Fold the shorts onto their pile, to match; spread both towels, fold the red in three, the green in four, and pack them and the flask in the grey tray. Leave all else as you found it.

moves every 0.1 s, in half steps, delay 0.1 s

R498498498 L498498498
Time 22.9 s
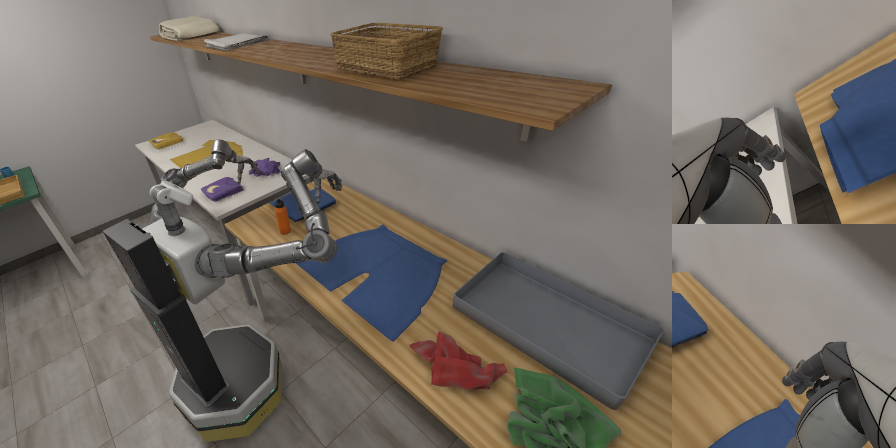C536 R469705595500600500564500577104t509490633i525612635m507613635r489613631e465703501 L358729695500600500436500423103t509510633i525388635m506387635r489387631e262719682

R498494498 L498494498
R498486498e501488504 L498486500e504490501
R498472500e501476504 L498472500e502476500
R498458498e501464504 L498458498e502462500
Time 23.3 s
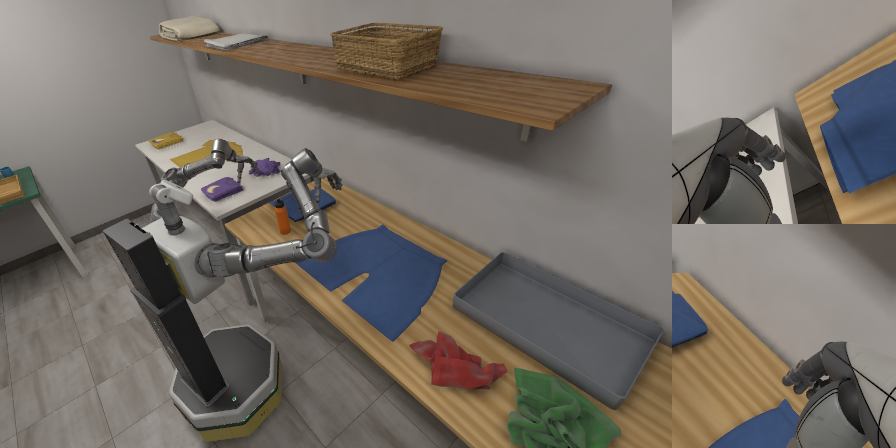C536 R469704595500600500564500577104t509490633i525612635m507613635r489613631e465702501 L358727695500600500436500423103t509510633i525388635m506387635r489387631e262718682

R498450498e501458506 L496450497e504456501
R498442498e501452508 L498442498e506452501
R498448500e501454506 L498448500e506454501
R498450500e501456506 L498450500e504456501
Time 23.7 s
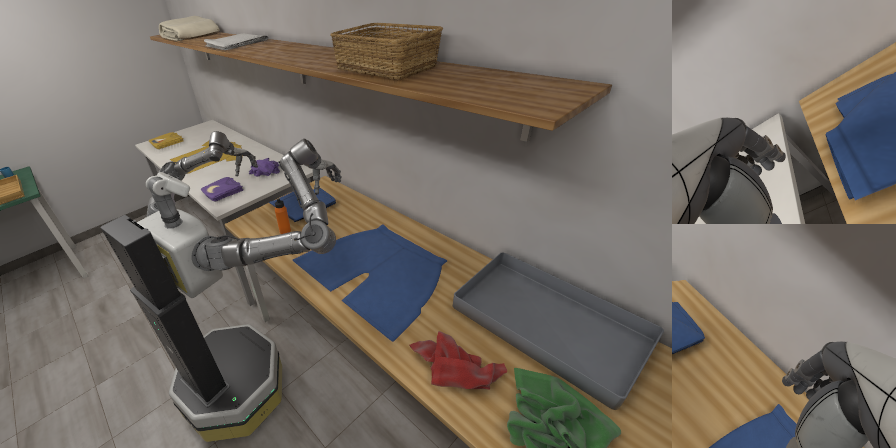C536 R469693595500600500564500577104t509490633i525612635m507613635r489613631e465693502 L358717695500600500436500423103t509510633i525388635m506387635r489387631e262709682

R498456500e501458504 L498456500e504458501
R496454497e501458504 L498452498e504456501
R498454498e502456502 L498454498e504456501
R498450498e501454504 L498450498e504454501
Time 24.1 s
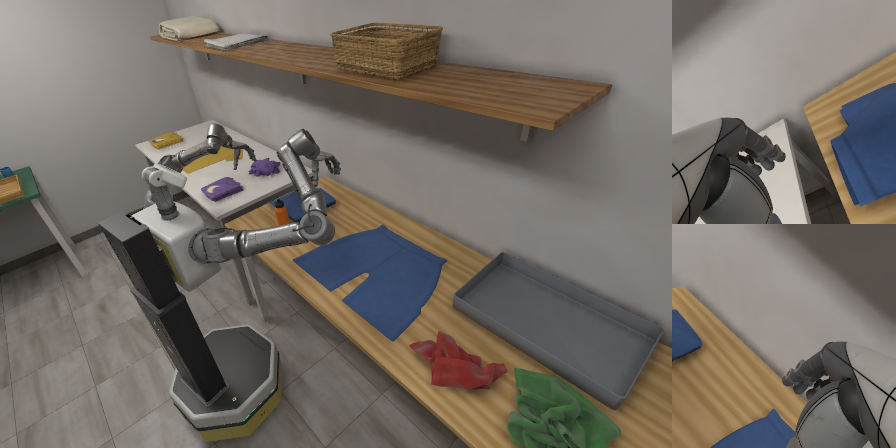C536 R469684595500600500564500577104t509490633i525612635m507613635r489613631e465684502 L358708695500600500436500423103t509510633i525388635m506387635r489387631e262699682

R498450498e501454504 L498450498e504454501
R498452498e501454504 L498452498e504454501
R498452498e501454504 L498452498e504456501
R498450498e501454504 L498452498e504456501
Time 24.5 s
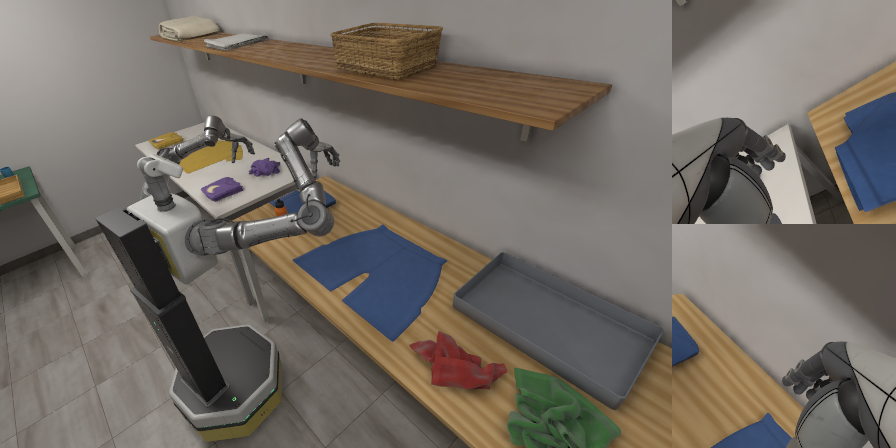C536 R469674595500600500564500577104t509490633i525612635m507613635r489613631e465674502 L358698695500600500436500423103t509510633i525388635m506387635r489387631e262689682

R496454499e501456504 L498454500e502456500
R496464499e502460500 L498464500e500460500
R498478498e500472500 L498476498e500472502
Re502490502 L498490498e500492498
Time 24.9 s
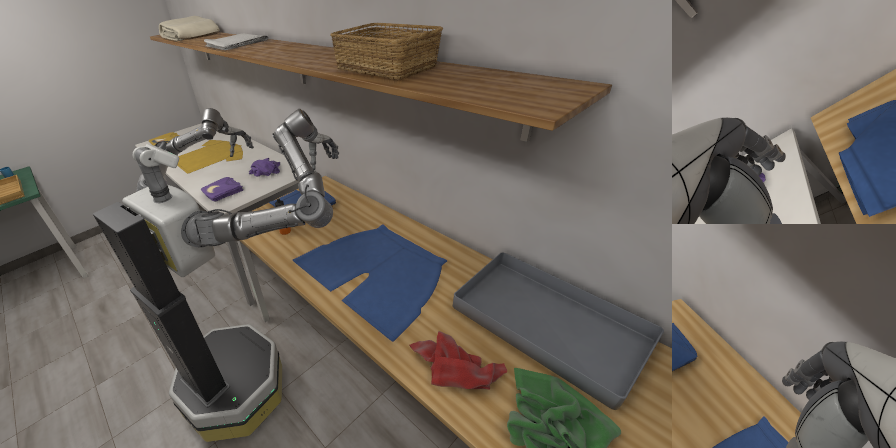C536 R469666595500600500564500577104t509490633i525612635m507613635r489613631e465665502 L358690695500600500436500423103t509510633i525388635m506387635r489387631e262680682

hold
hold
hold
hold
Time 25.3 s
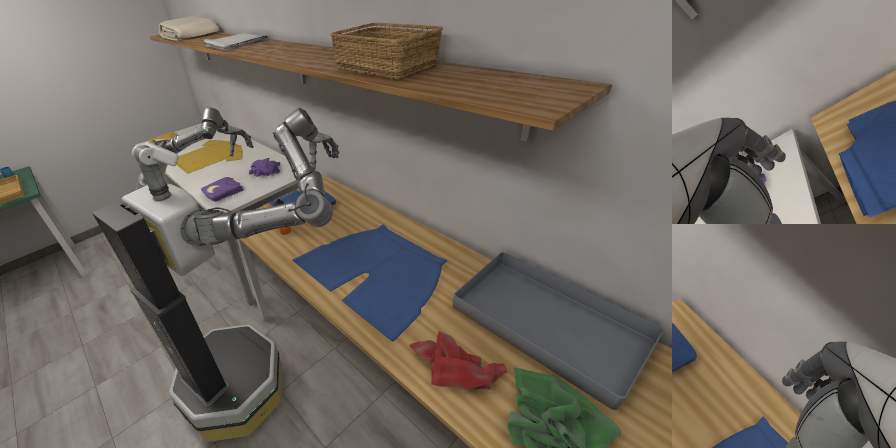C536 R469666595500600500564500577104t509490633i525612635m507613635r489613631e465663501 L358689695500600500436500423103t509510633i525388635m506387635r489387631e262679682

R496496497 B500499499
B501496493
B503490483
B505482471
B506475460
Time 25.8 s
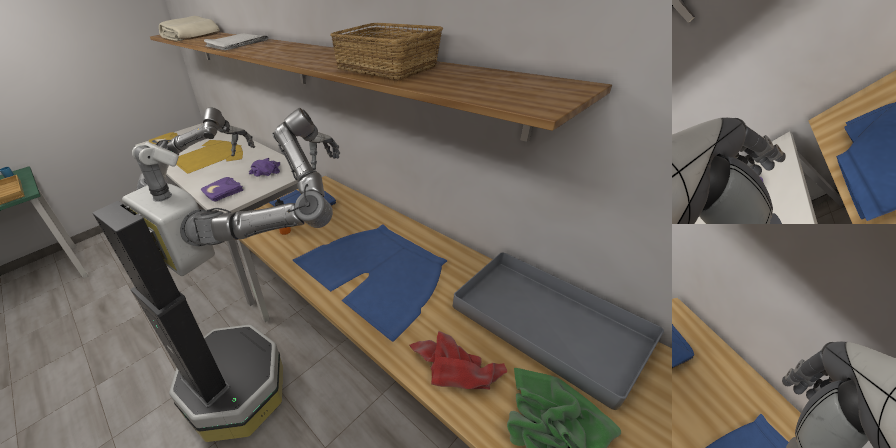C536 R471665592500600500565500576104t509490633i525612635m507613635r489613631e466663497 L362689694500600500435500424103t509510633i525388635m506387635r489387631e266678682

B507469450
B507464441
B508459434
B509455427
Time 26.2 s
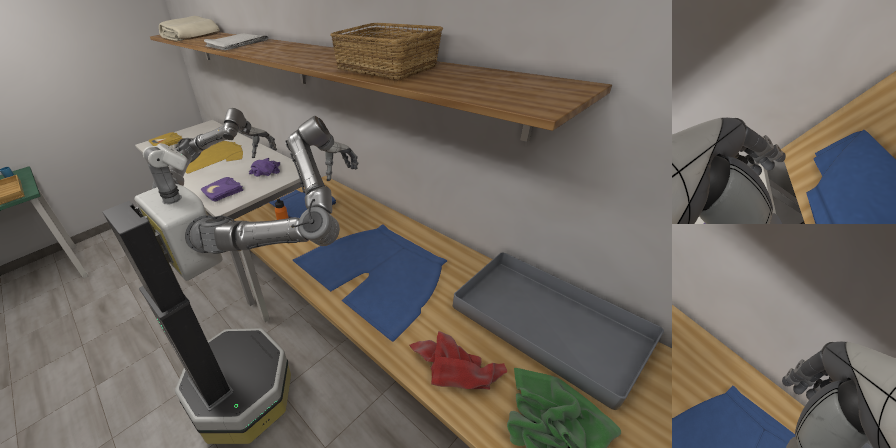C536 R489666563500600500575500566104t509490633i525612635m507613635r489613631e471663471 L396689680500600500425500434103t509510633i525388635m506387635r489387631e298678681

B510452422
B510449418
B510448416
B510448416
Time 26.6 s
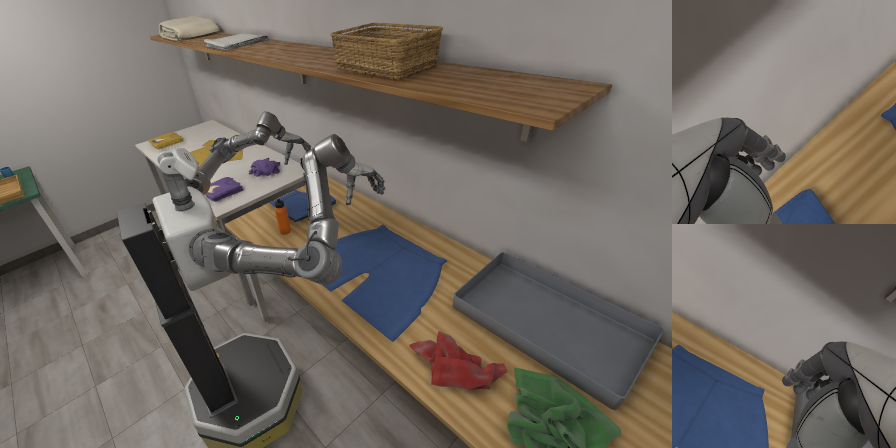C536 R508665514500600500587500548104t509490633i525612635m507613635r489613631e470663428 L442690648500600500412500452103t509510633i525388635m506387635r489387631e347678671

B510449417
B509451420
B509454425
B509458431
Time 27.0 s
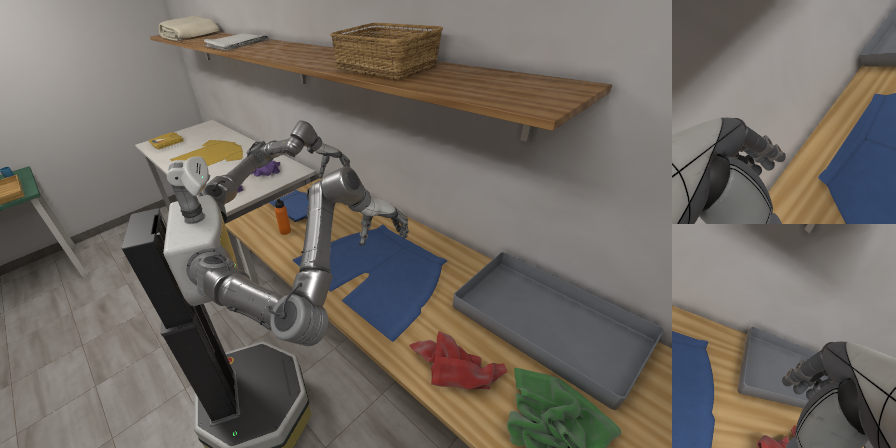C536 R517666457500600500596500527104t509490633i525612635m507613635r489613631e459663382 L484689603500600500404500474103t509510633i525388635m506387635r489387631e397678648

B508462438
B507467446
B506473456
B505480467
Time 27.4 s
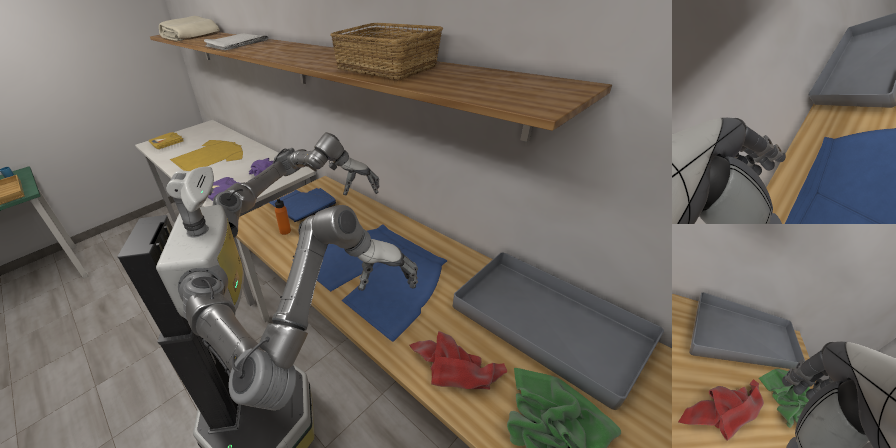C536 R514666413500600500600500509104t509490633i525612635m507613635r489613631e444663350 L508689562500600501400500492103t509510633i525388635m506387635r489387631e430678622

B503487479
B501494489
hold
hold
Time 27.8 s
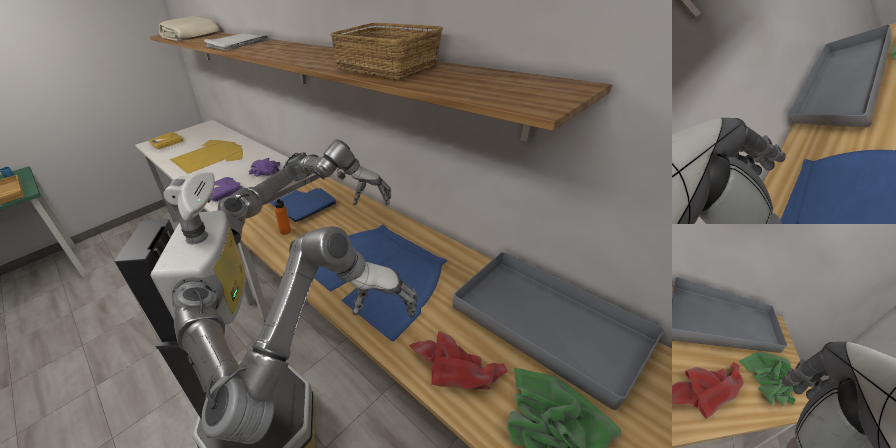C536 R510666396500600500600500502104t509490633i525612635m507613635r489613631e437663339 L515689546500600501400500499103t509510633i525388635m506387635r489387631e442678611

hold
hold
hold
hold
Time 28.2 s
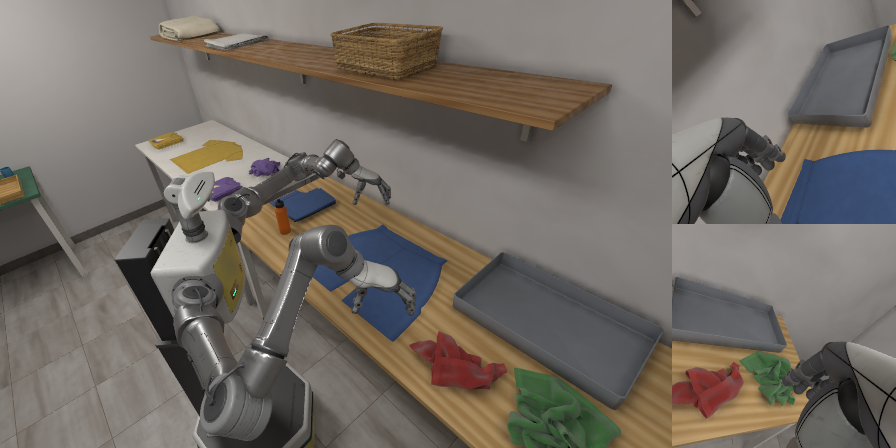C536 R510665397500600500600500502104t509490633i525612635m507613635r489613631e436663339 L515689547500600500400500499103t509510633i525388635m506387635r489387631e442678611

hold
hold
B502500500
B510500500
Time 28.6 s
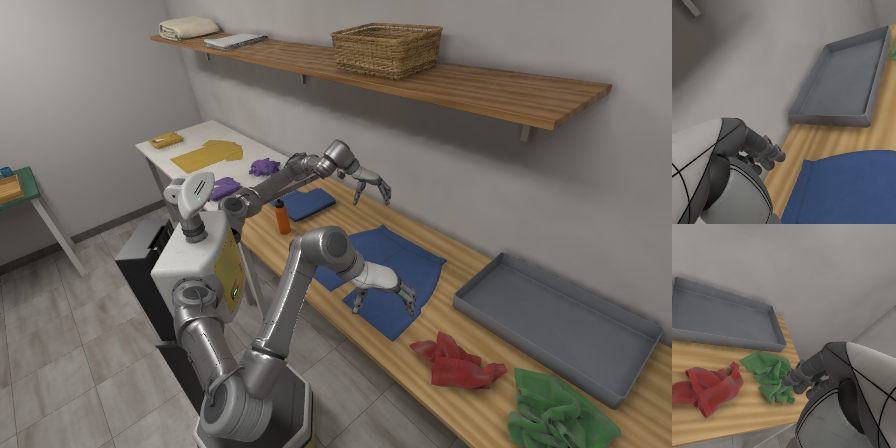C536 R510665397500600500600500502104t509490633i525612635m507613635r489613631e436663339 L515689546500600500400500499103t509510633i525388635m506387635r489387631e442678611

B522500500
B534500499
B542500499
B546500499
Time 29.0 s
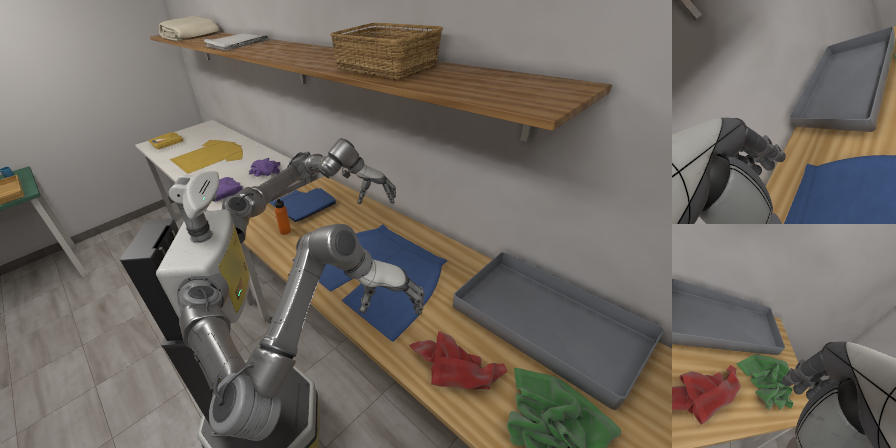C536 R517665397500600500600500501104t509490633i525612635m507613635r489613631e444663339 L522689546500600500400500499103t509510633i525388635m506387635r489387631e450679611

B544500500
B537500500
B526500500
B513500500
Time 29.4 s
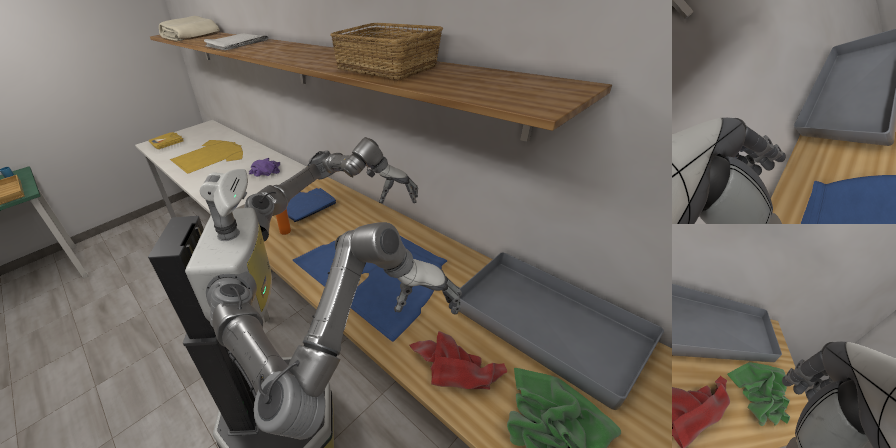C536 R537666397499600500600501501104t509490633i525612635m507613635r489613631e461663339 L541690546499600500400499499103t509510633i525388635m506387635r489387631e468678611

hold
hold
hold
hold
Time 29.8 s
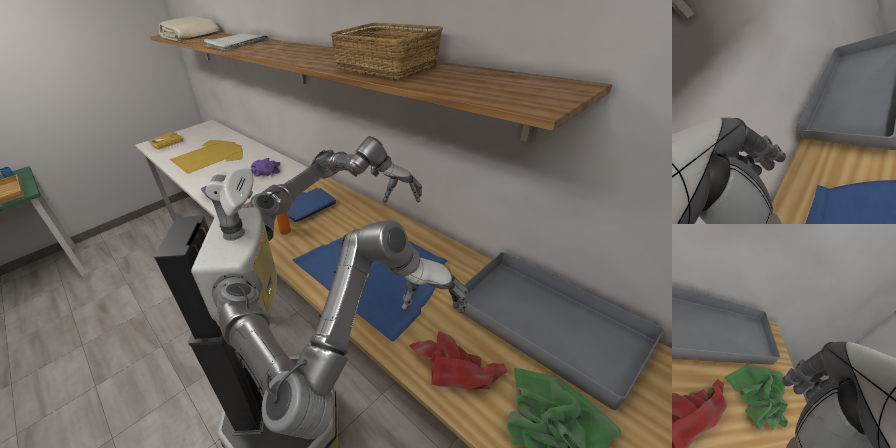C536 R538665397500600500600500501104t509490633i525612635m507613635r489613631e464663339 L543689546500600500400500499103t509510633i525388635m506387635r489387631e471678612

hold
hold
hold
hold
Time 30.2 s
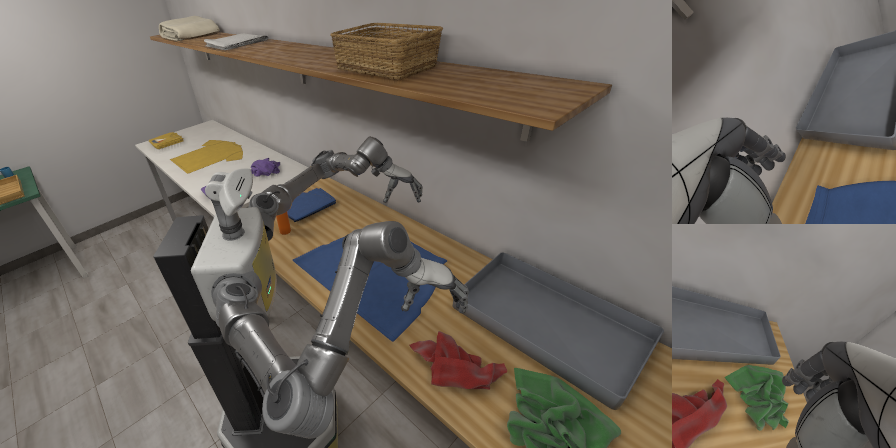C536 R539666397500600500600500501104t509490633i525612635m507613635r489613631e465663339 L544690546500600500400500499103t509510633i525388635m506387635r489387631e471678611

B499503500
B496513499
B493525499
R496496512 L496500510 B491532498
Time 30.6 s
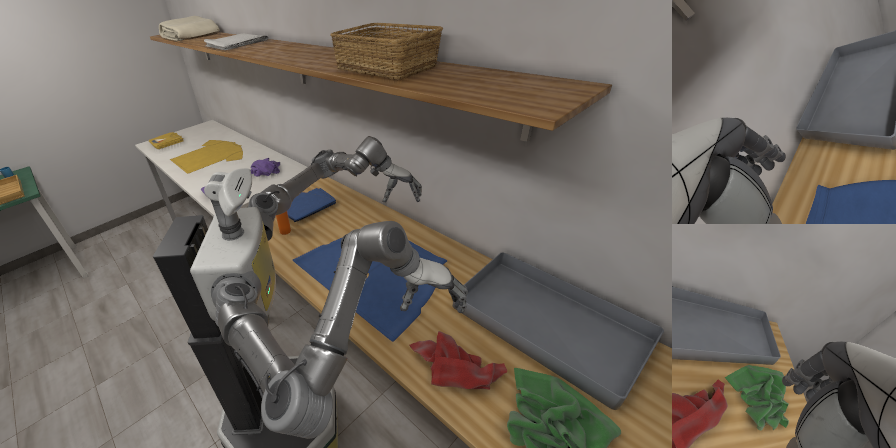C536 R538666398500600500600500501104t509490633i525612635m507613635r489613631e464663341 L543689547500600501400500499103t509510633i525388635m506387635r489387631e470678613

B492528499
B496515500
hold
hold
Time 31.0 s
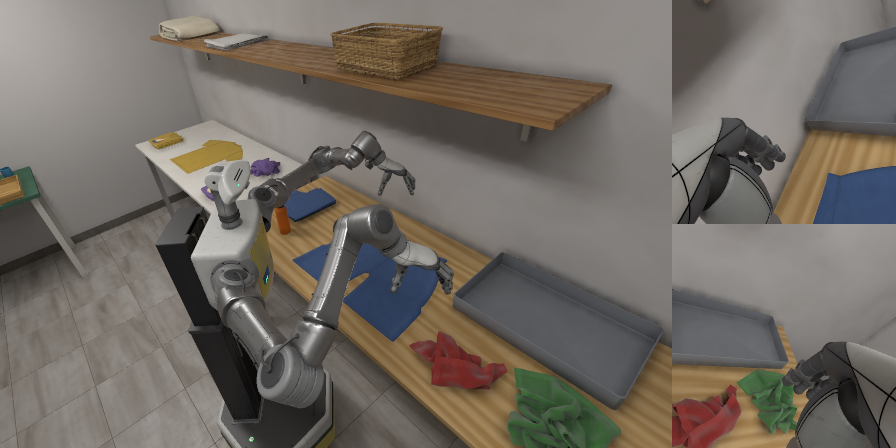C536 R534664412500600499600500501104t509490633i525612635m507613635r489613631e461663351 L539689561500600499400500499103t509510633i525388635m506387635r489387631e468678624

hold
hold
hold
hold
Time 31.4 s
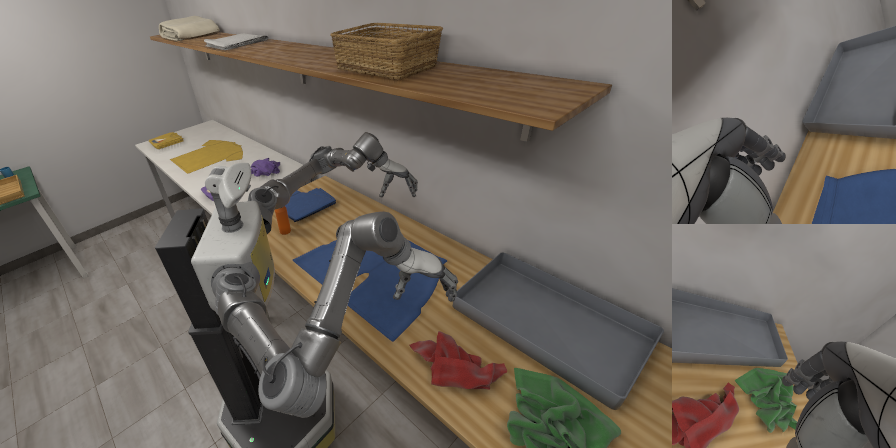C536 R536666407500600500600500501104t509490633i525612635m507613635r489613631e461663351 L541689556500600501400500499103t509510633i525388635m506387635r489387631e468678623

hold
hold
hold
hold
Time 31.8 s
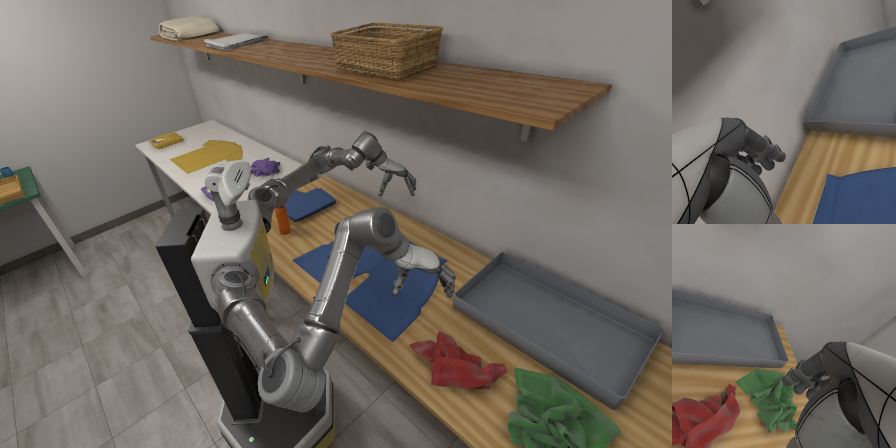C536 R535666409500600500600500501104t509490633i525612635m507613635r489613631e461663351 L540689558500600500400500499103t509510633i525388635m506387635r489387631e468679623

R491504519500494500500m500499500r500499500 L497502508500502500500i500501500m500501500r500501500
R487514541500488500500t500501500i500499500m500498500r500498500 L497508516500504500500t500498500i500502500m500502500r500502500
R484524564500482500500t500504501i500498501m500499500 L500516526500508500500t500496501i500502501m500501500
R481532580500478500500t500511503i500494502m500496501r500498500 L501520531500510500500t500490502i500505501m500504500r500503500
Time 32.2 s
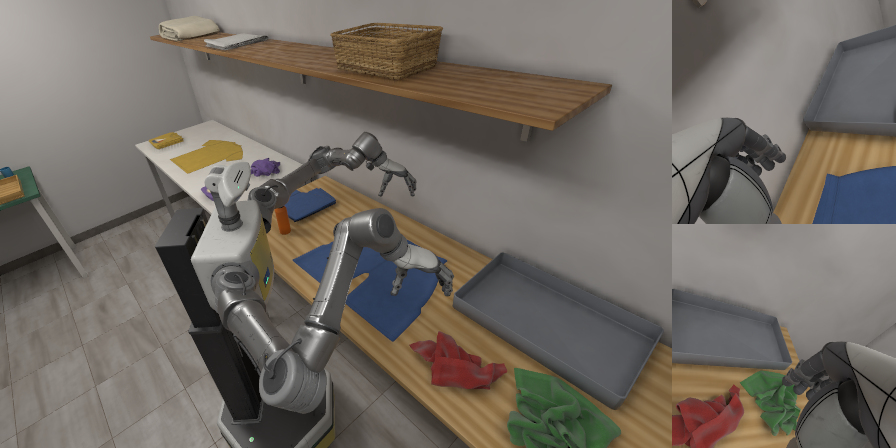C536 R534667412500600500600500505104t509490633i525612635m507612635r489612631e462664351 L540690559500600500400500501103t509509633i525389635m506388635r489388631e467679624

R476536587500476500500t500502500i500499500m500499500 L503522533500510500500t500499500i500502500m500501500r500502500
R474536587500474500500t500505501i500497501m500499500r500497500 L501522533500510500500t500500499m500501500
R474536585502474500500t500496499i500503499r500499500 L499522532498510500500t499502500i500499500m500501500r500502500
R474536585502474500500t500500499i500501499m500497500r500497500 L499522532498510498500t500494501i500503501m500503500r500503500
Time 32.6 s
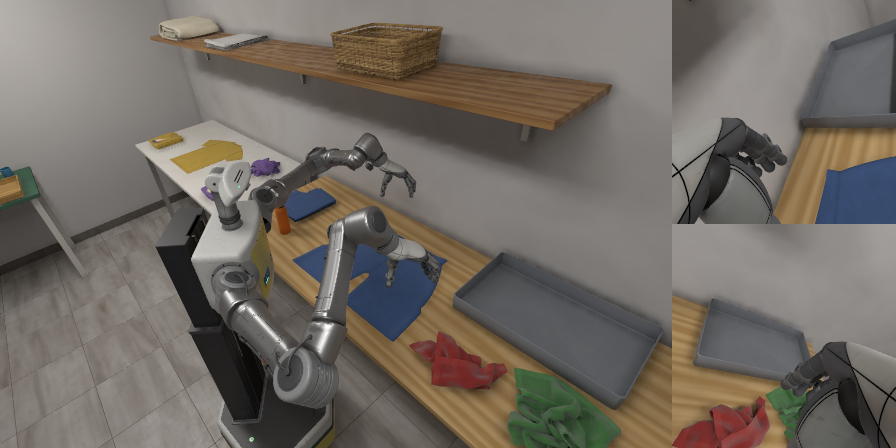C536 R530674429500600499598500521095t510496635i525606637m506610636r489610631e468667355 L541695565499600501400499508097t509505634i525392635m506390635r489390631e461681628

R472536583502474500500t500499499i500501499 L501524531500508498500t500498500i500502500
R472536583500474500500t500502500m500496500r500497500 L501526531500510500500t500494500i500503500m500501500r500503500
R472538583500474500500t500501500i500503498r500498500 L499526530500510500500t499506499i500498499m500501500
R470538582502474500500t500503500m500497500r500497500 L497526530500510500500t500503499i500502500m500504500r500503500
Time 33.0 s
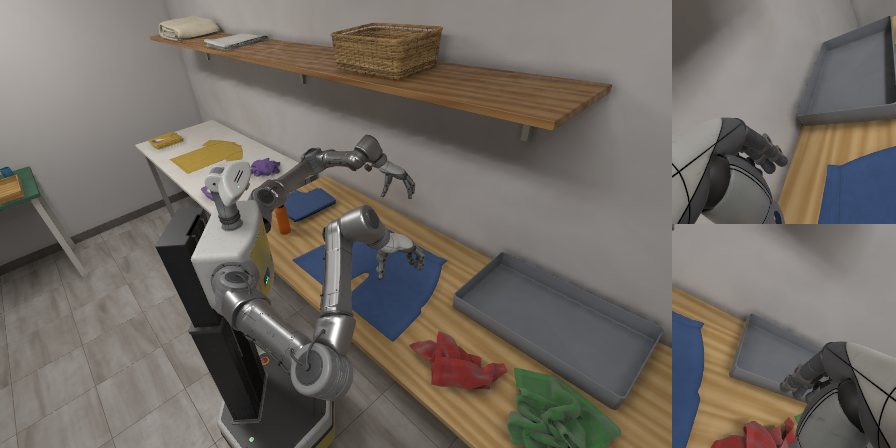C536 R525682446500600499592500539093t510496634i524603637m506607636r489607631e476672361 L542700572500600500401500515092t510502635i525395636m506393635r489393631e455683632

R469538580502474500500t500501500i500507498m500500499 L497526530500510500500t500501498
R467540578502474500500t500508501i500503499m500497500r500498500 L499524528500510500500t500498499i500504500m500504500r500503500
R467538576502474500500t500500499i501508498m500499500 L500526526500510500500t501497500
R466540575500474500500t500502499i501503498m500496500r500497500 L498526526500510498500t501496500i500503500m500503500r500502500
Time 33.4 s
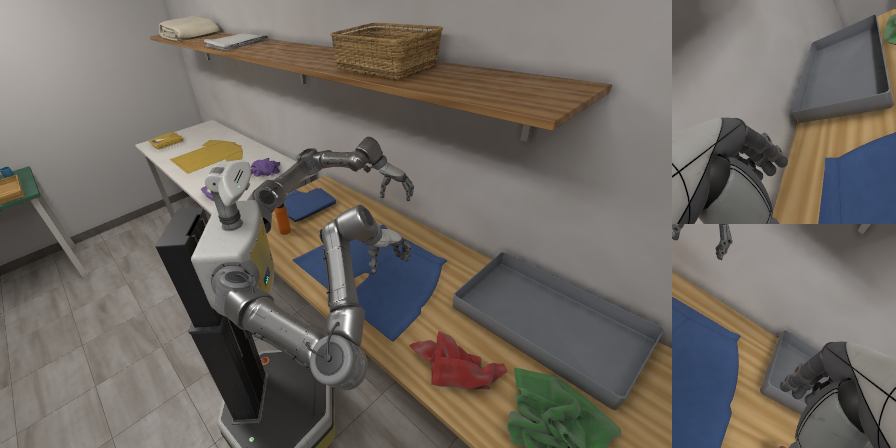C536 R519690463500600500583500555089t510499634i524605637m506605635r489604631e484677369 L542706578500600500402500522090t510503634i525397636m506397635r489396631e450685634

R464540575500476500500i501500498 L496528528500510498500t500490501i500504500m500503500
R462540575502474500500t500502500i500493499m500496500r500497500 L496528528500510500500t500499500i500501500m500501500r500502500
R462538573502474500500t500505500i499500500m500498500r500498500 L496528526500510500500t500499500i500501500m500502500r500502500
R462540571502474500500t501513501i500497501m500496500r500497500 L498528524500510500500t500498500i500502500r500503500
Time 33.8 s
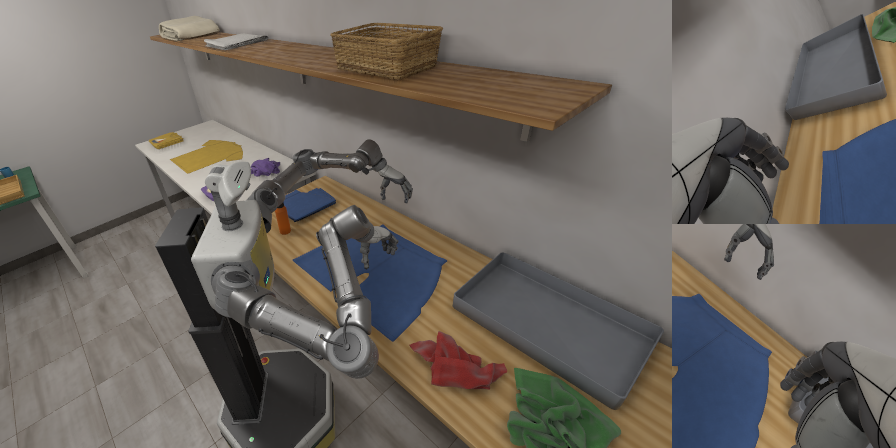C536 R512699479500600499572500570084t511501633i525604635m506601635r489601631e492683379 L542712584500600500404500529080t511496634i525401636m506400635r489398631e445686637

R461540569500474500500t500502500i500497500m500498500 L496528524500508500500t500486500i500508500m500505500
R457542568500474500500t500499500i500497500m500497500r500497500 L496530526500508500500t500499500i500502500m500502500r500503500
R455540566502476500500i500498499 L494528525500510500500t500502500
R453542565502474500500t500501500i500497500m500497500r500497500 L494530523500510500500t500498500i500503500m500503500r500503500
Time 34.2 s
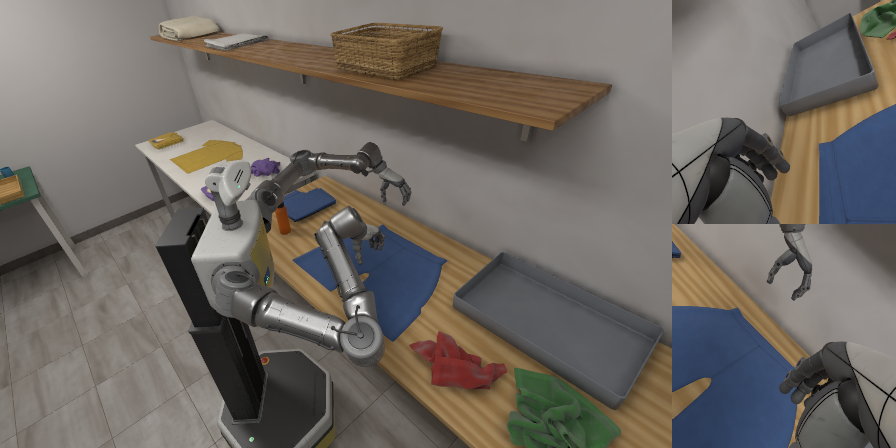C536 R504707494500600499558501582076t511507634i525600636m506597635r489598631e497689391 L542718590500600500406500535069t512490635i525406636m506403635r489402631e441688638

R453542563502474500500t500501500i500496500m500498500 L494530523500510500500t500501499i500501500m500502500
R451542563502474500500t500503500i500495500m500498500r500497500 L495530521500510500500t500498499i500502500m500503500r500503500
R450542561502474500500i500496500 L495530521500510500500t500499500i500502500m500502500
R448542560500474500500t500504500i500499500m500499500r500498500 L495530521500510498500t500492500i500506500m500504500r500502500
